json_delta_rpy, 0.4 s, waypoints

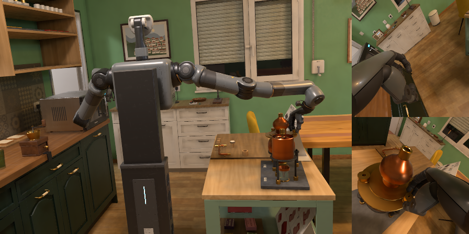R 180 -756 1007, -4 14 -99, 93 36 1, 25, tips 17 26 123, 25 68 124, 6 66 124, -13 41 58. L 521 351 1167, 0 0 -100, -100 9 0, 17, tips 17 -23 108, 26 -69 109, 6 -44 75, -13 -40 67. Base. Camera -1575 -387 1464, 97 14 -20, 13 -99 -8

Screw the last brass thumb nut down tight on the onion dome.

{"right": {"position": {"x": -0.9, "y": -0.3, "z": -0.6}, "rotation": {"roll": -0.5, "pitch": 0.2, "yaw": 1.9}, "grip": 0.28, "thumb": {"thumb_x": -0.1, "thumb_y": -1.1, "thumb_z": 0.5}, "index": {"index_x": 0.0, "index_y": 1.0, "index_z": 1.0}, "middle": {"middle_x": 0.0, "middle_y": 1.8, "middle_z": 0.8}, "ring": {"ring_x": 0.0, "ring_y": -1.0, "ring_z": 6.0}}, "left": {"position": {"x": -0.2, "y": 0.3, "z": 0.0}, "rotation": {"roll": 0.0, "pitch": 0.0, "yaw": -0.1}, "thumb": {"thumb_x": 0.1, "thumb_y": 0.7, "thumb_z": 0.0}, "index": {"index_x": 0.0, "index_y": 0.4, "index_z": -0.1}, "middle": {"middle_x": 0.0, "middle_y": 0.0, "middle_z": 0.1}, "ring": {"ring_x": -0.2, "ring_y": 0.1, "ring_z": -0.5}}}
